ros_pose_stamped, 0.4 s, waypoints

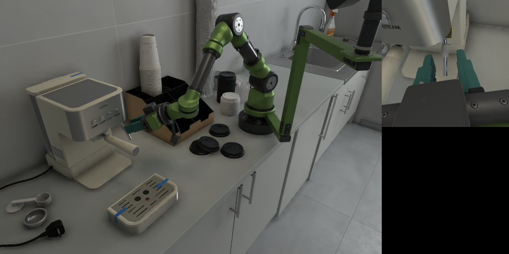R 508 238 160, 84 -30 -45, -33 -94 0, 35. Camera 366 1032 624, -6 -86 -51, -100 7 0
pose: {position: {x: 0.5085, y: 0.2380, z: 0.1603}, orientation: {x: 0.838, y: -0.145, z: 0.518, w: 0.088}}
gripper: {position: 0.0351}

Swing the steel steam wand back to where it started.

pose: {position: {x: 0.5427, y: 0.2244, z: 0.1458}, orientation: {x: 0.837, y: -0.141, z: 0.522, w: 0.085}}
gripper: {position: 0.0321}
